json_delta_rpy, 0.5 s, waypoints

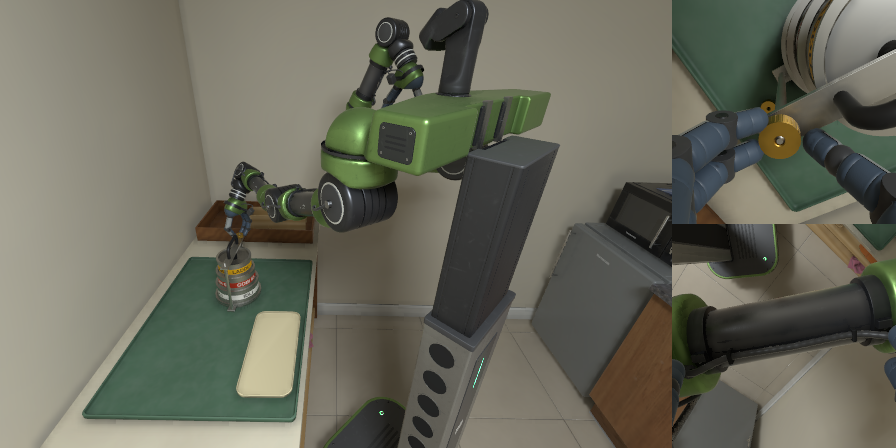R 276 -198 1513, 0 0 -100, 100 0 0, 126, tips 0 -75 146, 12 74 147, -12 74 147. L 743 138 1045, 0 0 -100, -19 98 0, 23, tips 0 21 145, 12 -19 147, -12 -20 147. Base. Camera -289 667 1697, 61 -63 -48, -71 -70 3

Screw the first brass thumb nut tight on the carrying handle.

{"right": {"position": {"x": -0.2, "y": 0.1, "z": 0.1}, "rotation": {"roll": -0.1, "pitch": 0.0, "yaw": 0.0}}, "left": {"position": {"x": 1.7, "y": 0.8, "z": -0.7}, "rotation": {"roll": -0.4, "pitch": -0.1, "yaw": -35.8}, "grip": 0.04, "thumb": {"thumb_x": 0.0, "thumb_y": -6.6, "thumb_z": -0.7}, "index": {"index_x": 0.0, "index_y": 3.1, "index_z": -1.3}, "middle": {"middle_x": 0.0, "middle_y": 2.5, "middle_z": -0.5}}}
